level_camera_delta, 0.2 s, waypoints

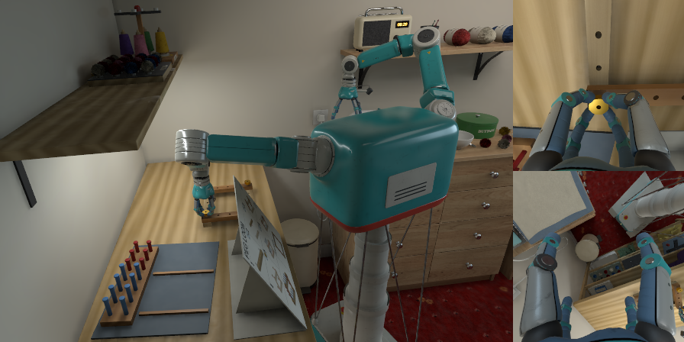R 374 483 1512, 0 100 0, -90 0 -43, 126, tips 0 -73 123, 72 0 123, 0 72 123, -72 0 123. L -232 735 1163, 0 100 0, 63 0 77, 20, tips 0 16 121, 16 0 123, 0 -17 122, -17 0 122. Base. Camera 792, -2 44 90, 100 5 0

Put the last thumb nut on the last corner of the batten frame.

R500500500 L500503499500500500485t500482489i470500479m500529480r530500480 B500500500
